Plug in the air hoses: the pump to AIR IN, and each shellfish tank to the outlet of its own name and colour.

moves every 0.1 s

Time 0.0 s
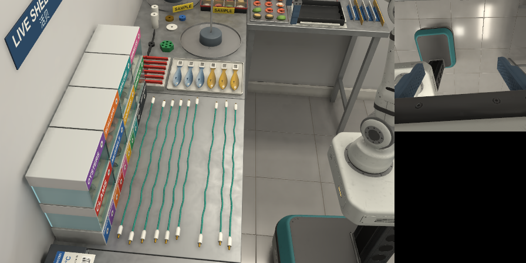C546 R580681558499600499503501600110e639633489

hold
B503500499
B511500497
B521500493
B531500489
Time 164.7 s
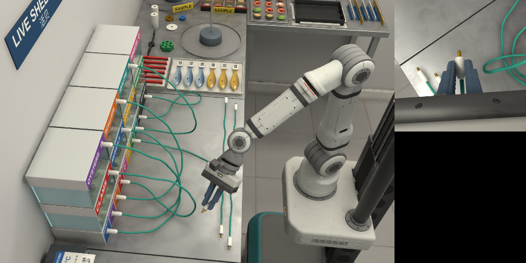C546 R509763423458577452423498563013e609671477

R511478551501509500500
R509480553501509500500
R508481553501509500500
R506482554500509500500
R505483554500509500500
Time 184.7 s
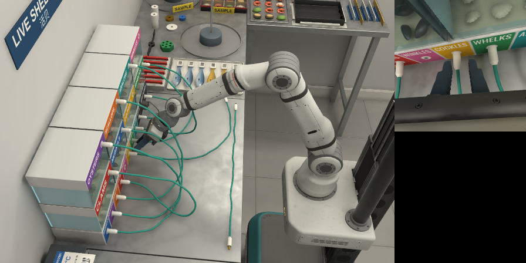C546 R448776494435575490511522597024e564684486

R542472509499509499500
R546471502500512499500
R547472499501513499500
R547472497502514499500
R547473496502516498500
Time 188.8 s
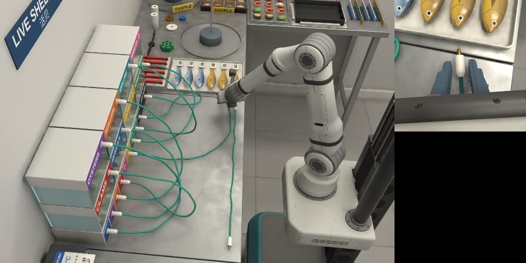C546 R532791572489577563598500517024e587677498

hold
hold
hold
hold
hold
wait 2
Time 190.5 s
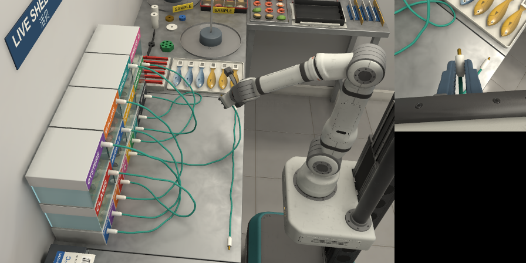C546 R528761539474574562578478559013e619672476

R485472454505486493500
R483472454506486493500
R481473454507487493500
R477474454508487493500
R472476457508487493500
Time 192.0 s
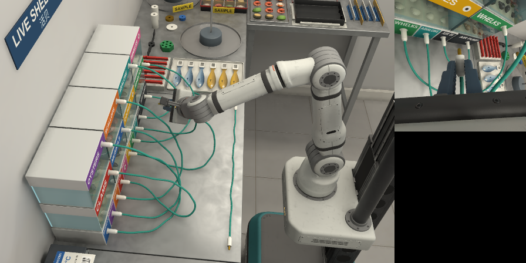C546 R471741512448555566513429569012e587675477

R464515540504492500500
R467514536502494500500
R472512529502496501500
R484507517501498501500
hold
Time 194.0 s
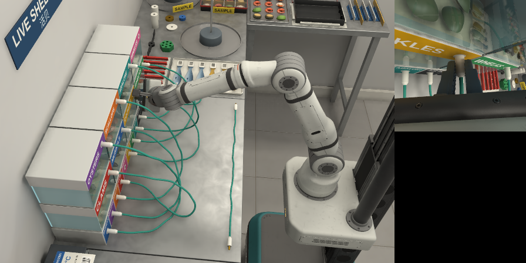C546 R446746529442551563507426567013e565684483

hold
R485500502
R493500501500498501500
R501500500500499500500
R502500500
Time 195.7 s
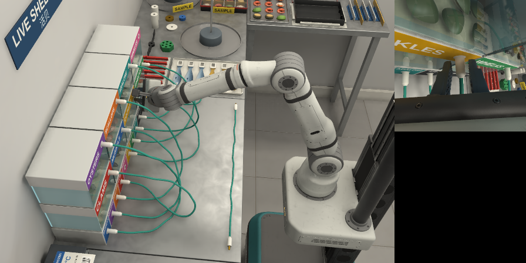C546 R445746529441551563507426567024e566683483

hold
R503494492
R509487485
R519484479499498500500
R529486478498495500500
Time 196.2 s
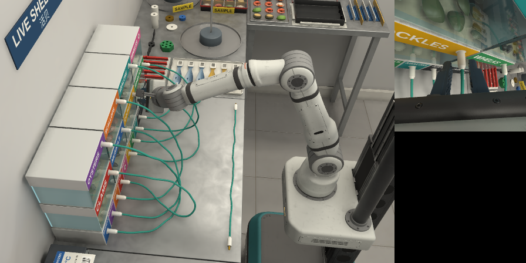C546 R451741522440552561505426567024e571681481

R539491476496493499500
R546495475494491499500
R549500474493489499500
R550503472492488499500
R548507470491488498500
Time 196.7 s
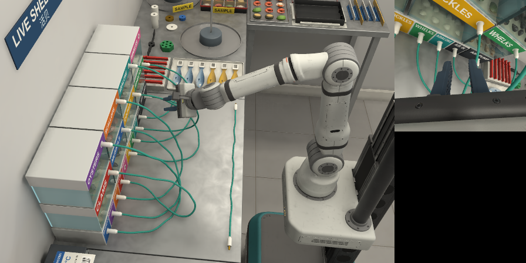C546 R476740508431558543491435575024e599672479

R546509467490487498500
R543511464490486497500
R541513460489486497500
R538515457489486496500
R535516455489486495503
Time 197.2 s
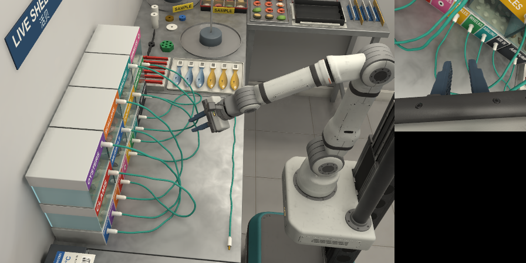C546 R498747487427567512468451581024e624672478

R532518452489485495500
R528519449489485495500
R525519447490485494500
R523520446490484493500
R522520445491483493500
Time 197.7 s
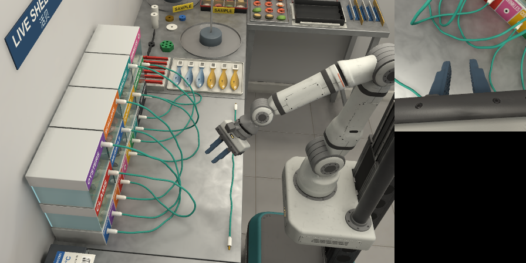C546 R512757460435574480442470576027e633673480

R520520444491483493500
R518521444492483492500
R517520445492484492500
R516521445493483492500
R516522445494483492500
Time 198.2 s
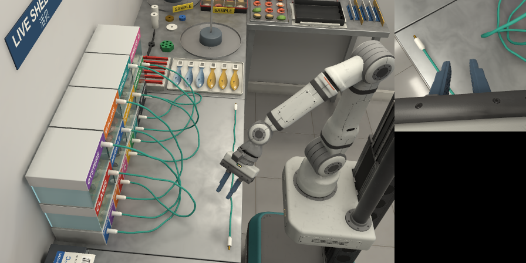C546 R522769431456577453419488557027e623672481

R514523445495483493500
R514523447495483493500
R511524454496486494500
R507523464497489496500
R503514479498493498500
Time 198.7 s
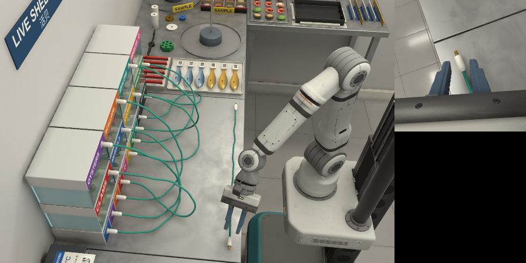C546 R528781408476577440407500536027e603672473

hold
hold
R500500500
hold
R499502498500497500500
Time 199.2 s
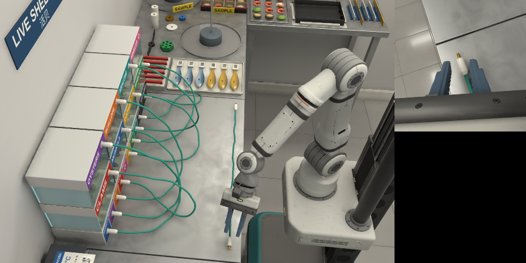C546 R528781407478576439406500535027e601672472

R498504496500494500497
R497507495500491500500
R497509495500490500500
R498512497500493500500
R499515498500497500500
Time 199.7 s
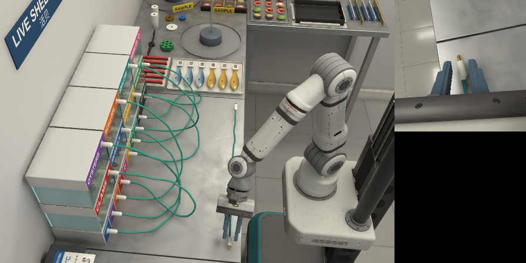C546 R526786405486576437402500521024e593674469

R500515499
R500514500
R500509501
R500504501
R500501500
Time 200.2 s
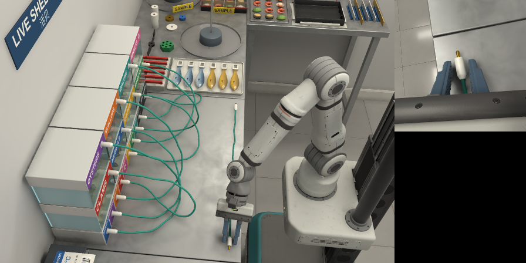C546 R526791404486576437402500521024e588675467

hold
hold
R500500500500500500476
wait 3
R500500500
hold
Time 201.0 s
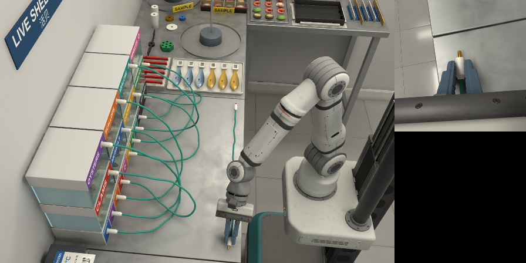C546 R526791404486576437402500521012e588675466

hold
hold
R500486501
R500470504
R499457510500502500500
R497452516500504500500
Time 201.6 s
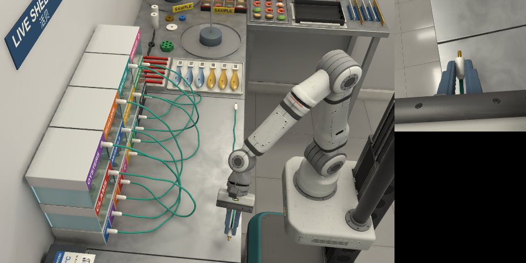C546 R526777407485576437403500523012e597673471

R495451523500505499500
R493453528500506499500
R489456531500508500500
R486458533500510500500
R483460535501511500500
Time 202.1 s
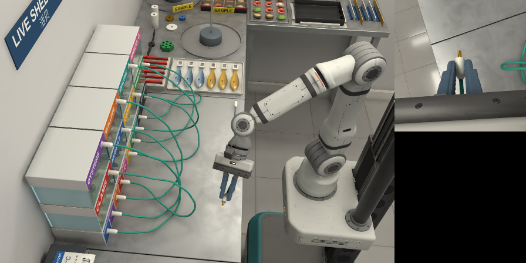C546 R521753424477576440407501537012e616671479

R480461535501512500500
R476462534501514500500
R473464533501515501500
R468465532501516502500
R465466530502518502500
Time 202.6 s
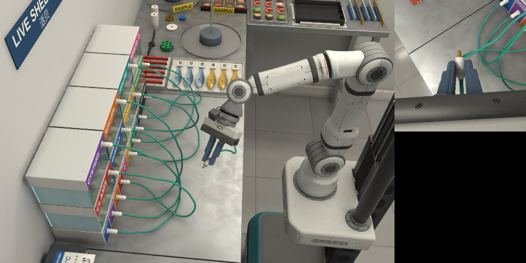C546 R507733442461577450421499561012e621672479

R462469526502519502500
R460473522502519502500
R459477519503519502500
R459480516503519502500
R459484513503519502500
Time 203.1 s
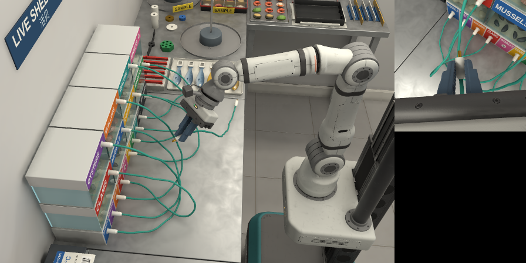C546 R485720453445578471447494584012e611671478

R458489510503518502500
R458495507504518502500
R459501506504519502500
R460509505504519502500
R462518505504518501500
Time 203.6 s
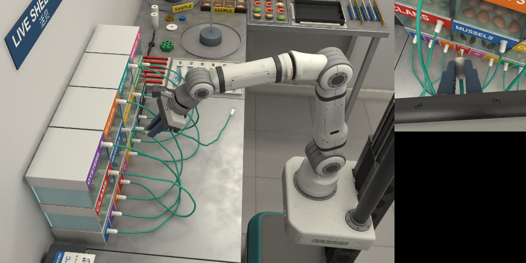C546 R463721457437578497479486597012e593674475

R465531506504517501500
R470541506504516501500
R478547507503513501500
R486551509502510501500
R493553511502508501500
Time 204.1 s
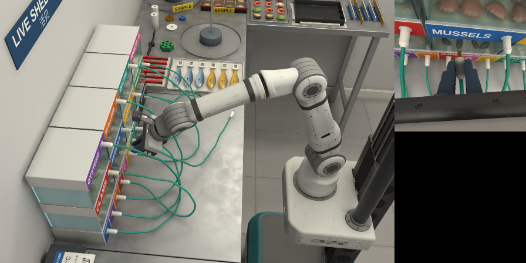C546 R450745461438577518503480598012e575679470

R497553512501506501500
R501553512501504501500
R503552514
R504552514500501500500
R505551515499501500500
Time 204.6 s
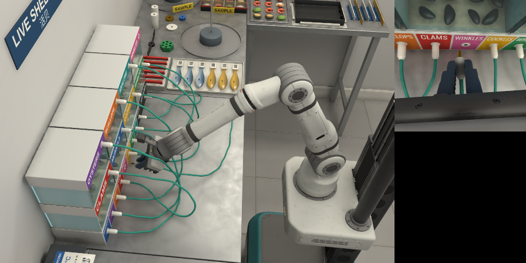C546 R450774469438575522509479597012e567683469

R503546515
R500537513
R499522507500500501500
hold
R501499500500500500500
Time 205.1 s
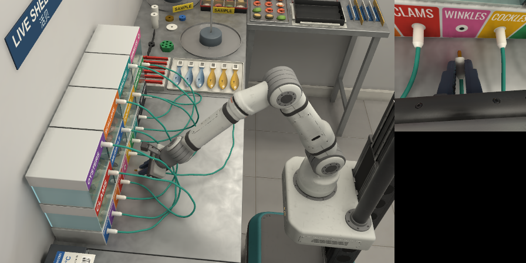C546 R451786473437575522510479597012e560687470

hold
hold
R492497503
R484494505
R482495505
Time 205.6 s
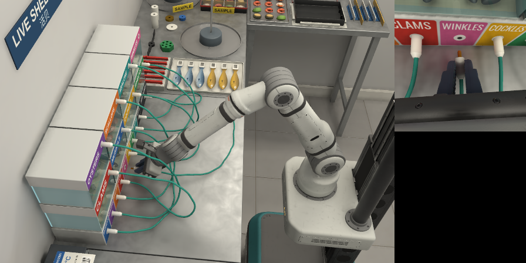C546 R446785474438575522509479597012e558688471

R485497503
R488499502
R489499502
R489499501500500501500
R487500502500500502500
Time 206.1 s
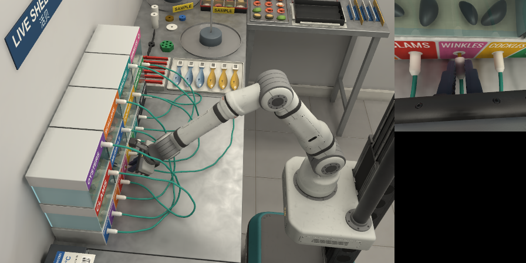C546 R441785475438575522510479597013e554690471

R483500502500500503500
R481500502501499504500
R479501503
R482500502
hold
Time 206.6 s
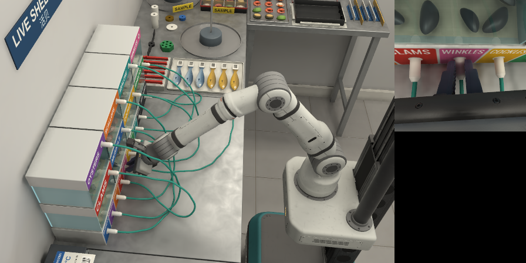C546 R439785475438575522510479597013e552692471

R484500502
R492500501500500502500
R499500501499500501500
R501500501
R501500500500500500500
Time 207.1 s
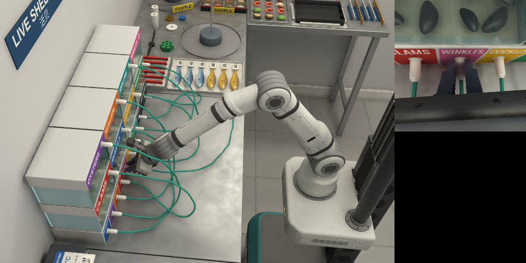C546 R439785475438575522510480597013e553691471

hold
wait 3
R500500500
R498500500500500500511
hold
R499500500
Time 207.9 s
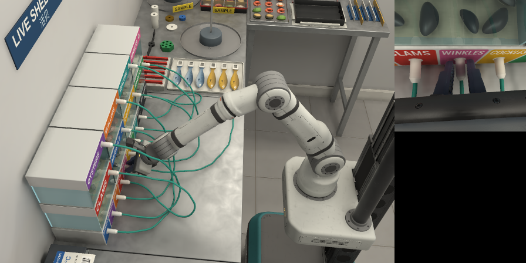C546 R439785475438575522510480597023e553692471

hold
hold
hold
hold
hold
R504491497
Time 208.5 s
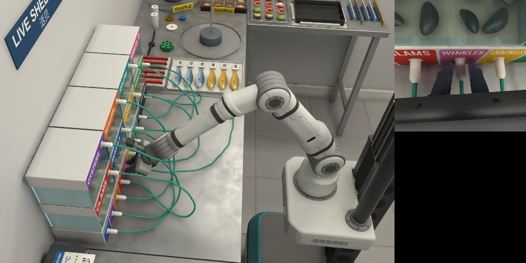C546 R439784475438575522510479597024e553692471

R509481495
R517472494500502500500
R524469494499503500500
R531466493498505500500
R536463492497506499500
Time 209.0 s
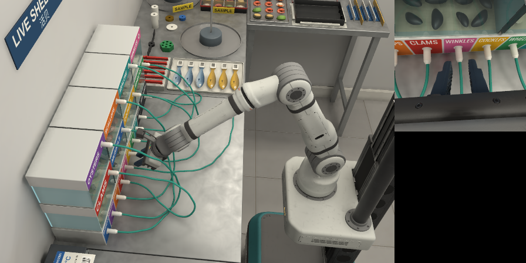C546 R451769471439575524515481597024e566683471

R538463492496507499500
R539464492496507499500
R541465492496507500500
R542467493496508500500
R543469495496509500500
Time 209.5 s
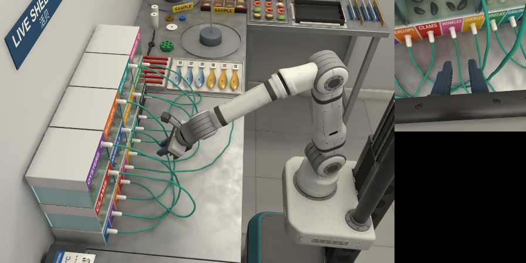C546 R473750467442577526528489595024e589674472

R545471497496509500500
R548477501495511500500
R549484508495513501500
R546497519495515502500
R543508528496517502500
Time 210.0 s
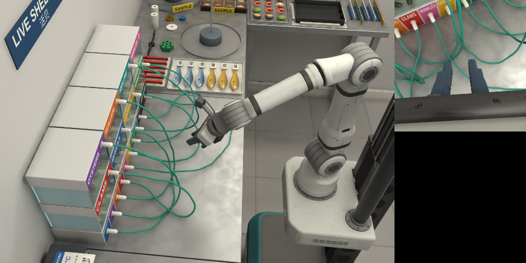C546 R498743472447578532549498587024e613671478

R537517536497518501500
R530522540498518501500
R525525543499518501500
R523525544500518501500
R521525545501518501500
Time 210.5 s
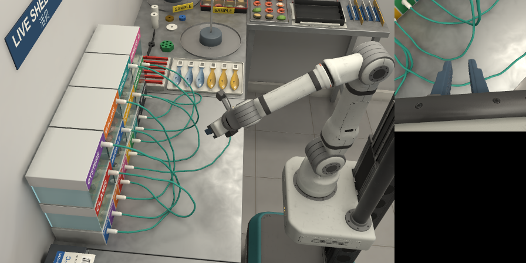C546 R514755494458578546575502566024e622672480

R521525546501518500500
R520524547501518500500
R520523547501518500500
R520522547501518500500
R520521547501518500500
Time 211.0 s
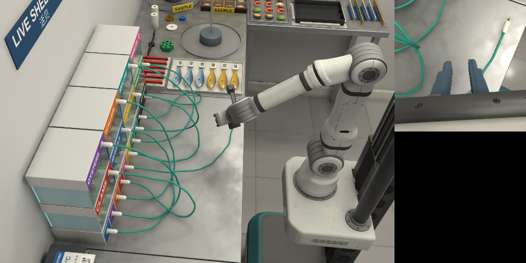C546 R525768519475577558593501537024e617671478

R521521548501518500500
R521520548501519499500
R522519548501519499500
R521519547501518499500
R518518542501515499500
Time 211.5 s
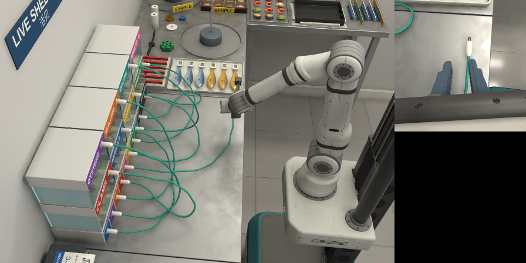C546 R536778545497577564600500504024e604672481

R514516534500512500500
R508509519
R502503506501502500500
hold
R499500500
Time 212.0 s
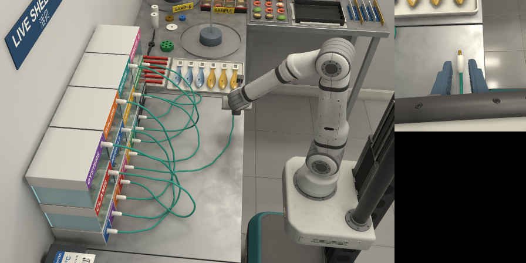C546 R539782551502577564600500496024e598673485

R500501501499500500500
R500509505497501500500
R500518509495501500500
R499522508496501500500
R500519504498501500500
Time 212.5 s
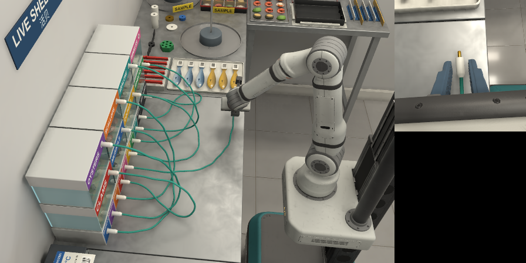C546 R539789554503580560600500494024e593674489

R500512501499500500500
R500506500
hold
hold
R500500500500500500476
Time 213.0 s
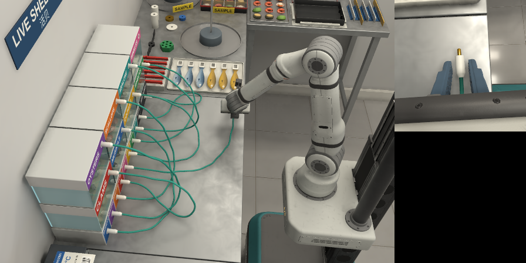C546 R539792554503580559600500494024e590675490

hold
hold
hold
hold
hold
R497488502500496500500
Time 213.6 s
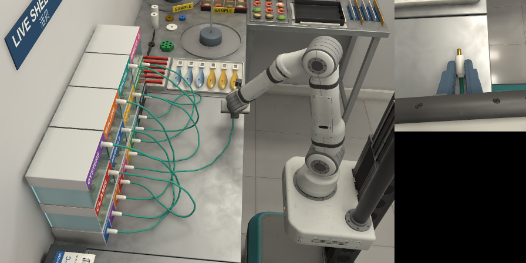C546 R539792554503580559600500494013e590675490

R493476504501492500500
R489469506501488500500
R484467508501484499500
R480465509501482499500
R478465509501482499500
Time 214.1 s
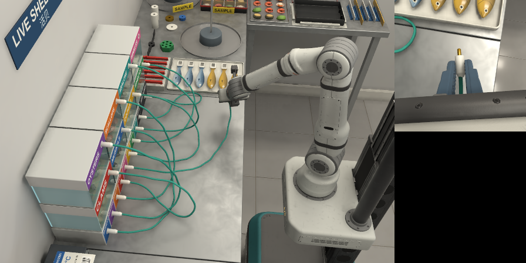C546 R532776558490580560598499519013e601672485

R476465510502482499500
R474465510502481499500
R472464510502481499500
R470464511502482499500
R467464510502482499500
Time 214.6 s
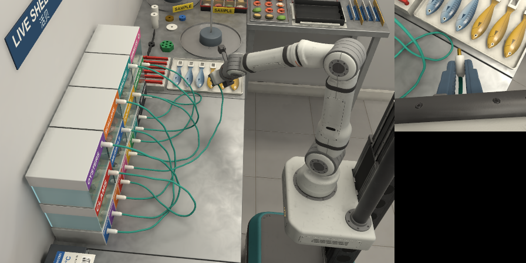C546 R517757563471578555586496550013e604672484

R465463510502481499500
R463463510502481499500
R462465509502482500500
R461467507502482500500
R461468507502481499500
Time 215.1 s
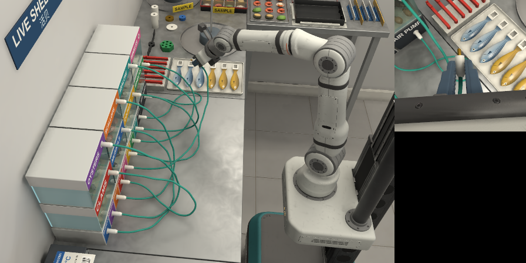C546 R497737568455577545565494576013e597673489

R462470507502481499500
R462472506502482500500
R463474505502482500500
R464476504501481500500
R464478504501481500500
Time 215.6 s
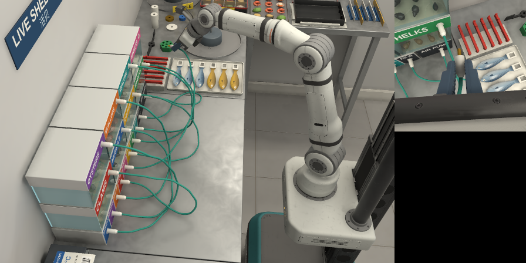C546 R477722571443577529534491593013e585678499

R464480504501482501500
R465485504501485501500
R469490503501488500500
R481494501501493500500
hold
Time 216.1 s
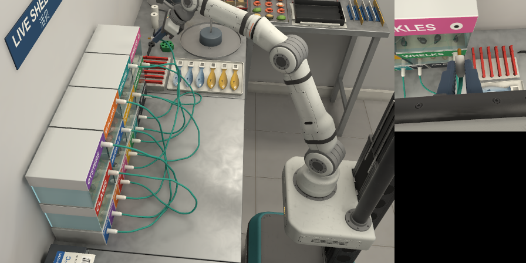C546 R460715572437577515510489599013e571686509

R501498500
hold
hold
R500500500500499500500
R498499500
